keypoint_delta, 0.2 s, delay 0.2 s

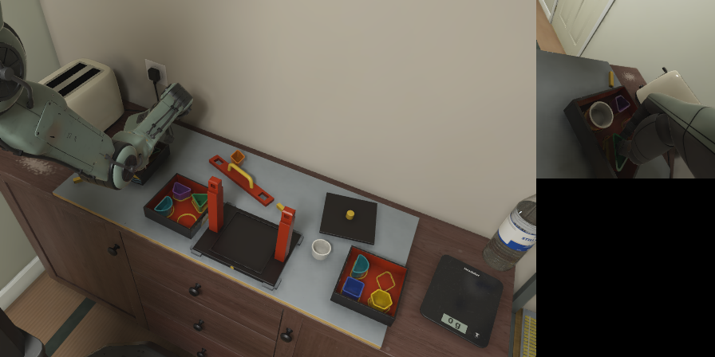R -322 946 997, 0 98 20, -100 -1 4, 0, tips 19 45 148, 22 64 150, 8 54 75, -13 51 67. Base. Camera 1798, 5 72 69, 100 -7 0

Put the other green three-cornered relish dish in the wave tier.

R500501500504499500495499500t500494500i499507500m500500502r500499504 B500500500
